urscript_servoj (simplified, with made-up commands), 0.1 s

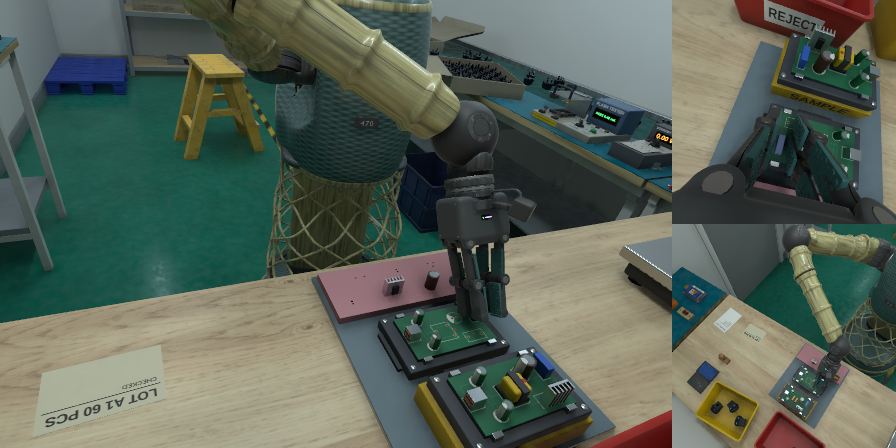R joints 121 23 58 111 74 53 82, 775 48 62, 55 13 -83, 23 -97 0, 18. Torso joints 515. Camera 1141 -246 441, -81 17 -56, 14 98 11
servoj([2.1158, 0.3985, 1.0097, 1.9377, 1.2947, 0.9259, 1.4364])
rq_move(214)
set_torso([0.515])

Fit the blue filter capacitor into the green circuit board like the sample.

rq_move(203)
